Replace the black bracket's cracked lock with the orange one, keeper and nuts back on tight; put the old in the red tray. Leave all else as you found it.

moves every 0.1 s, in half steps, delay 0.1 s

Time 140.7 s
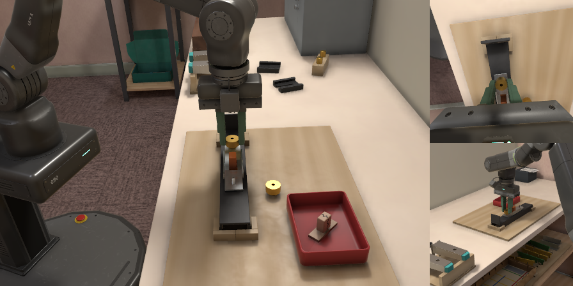C533 R500605412500600500599500485024e429507456

R500498502500610500500
R500498500500610500500
R498498500500610500500
R498498500500610500500
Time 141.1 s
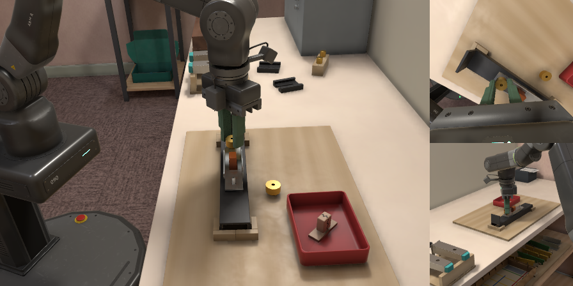C533 R500605412500600500555500416024e429507456

R500498500500610500500
R500498500500610500500
R500500500500610498500
R500500500500610498500
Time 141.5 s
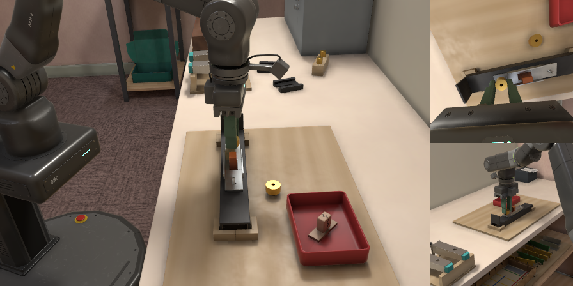C533 R500606412500600500474500403024e429508456

R500500500500610500500
R500500500500610498500
R500500500500610498500
R500500500500610500500
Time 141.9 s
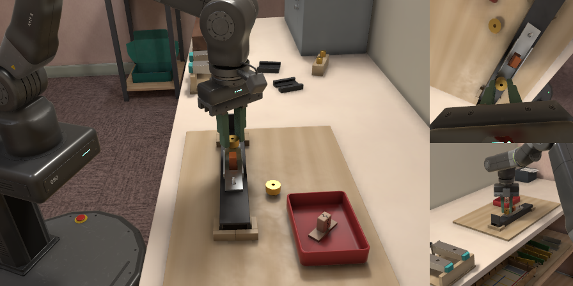C533 R500606412500600500411500454024e429507456

R500500500500610500500
R498500500500608498500
R498500500500608498500
R498500500500610500500
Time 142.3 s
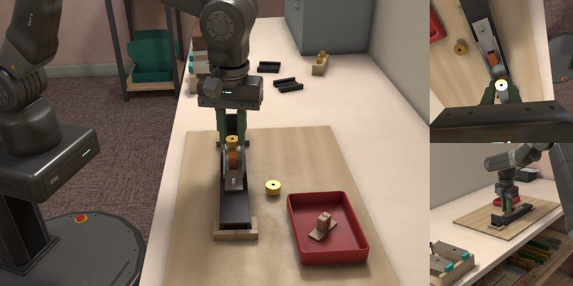C533 R500606412500600500406500535024e429507456

R498500500500610500500
R498500500500610500500
R498500500498610500500
R498500500498600500500
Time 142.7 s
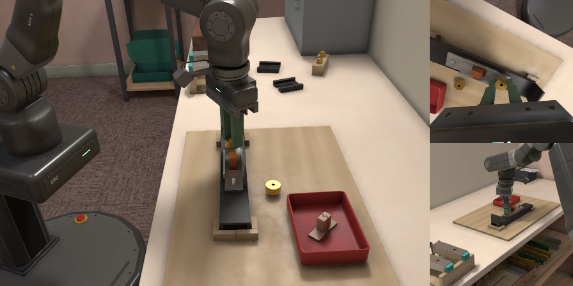C533 R501606412500600500463500593024e429508456

R498500500500580500500
R498500500500552500500
R498500500500524500500
hold
